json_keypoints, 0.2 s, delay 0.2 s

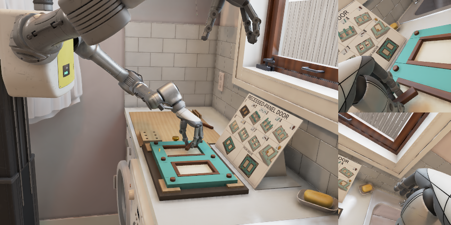R 626 -317 528, 0 0 -100, 99 -11 0, 104, tips 9 -10 133, 25 112 135, 7 113 135, -11 113 131. L 601 54 74, 3 -3 -100, -88 46 -5, 9, tips 16 -36 135, 25 -61 136, 6 -61 135, -11 -61 132. Base. Camera 423 -1147 560, 7 96 -28, 100 -6 5
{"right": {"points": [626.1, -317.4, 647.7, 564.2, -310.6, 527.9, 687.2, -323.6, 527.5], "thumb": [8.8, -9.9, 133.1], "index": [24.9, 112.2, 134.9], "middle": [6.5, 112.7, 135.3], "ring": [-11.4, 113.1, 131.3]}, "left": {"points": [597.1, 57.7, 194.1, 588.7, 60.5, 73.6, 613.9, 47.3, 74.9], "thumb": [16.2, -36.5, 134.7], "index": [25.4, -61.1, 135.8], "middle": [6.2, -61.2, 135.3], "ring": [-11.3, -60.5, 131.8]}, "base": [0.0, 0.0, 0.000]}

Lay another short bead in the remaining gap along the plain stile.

{"right": {"points": [626.5, -316.5, 647.7, 564.6, -309.8, 527.9, 687.6, -322.8, 527.5]}, "left": {"points": [604.6, 65.4, 173.6, 596.3, 59.5, 53.6, 614.0, 50.2, 54.5], "thumb": [17.8, -55.5, 128.2], "index": [22.9, -50.9, 131.8], "middle": [6.5, -57.2, 134.1], "ring": [-11.1, -56.6, 130.0]}}
